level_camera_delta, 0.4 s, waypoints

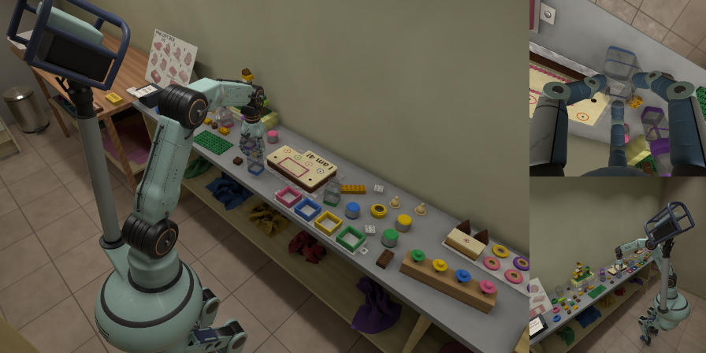R -78 875 1117, 0 100 0, -65 0 76, 35, tips 0 -23 146, 24 14 146, -23 13 146. Base. Camera 1001, -3 67 74, 100 5 0

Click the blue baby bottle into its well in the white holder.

R525453471500500500486t500509497i490493496m509495497
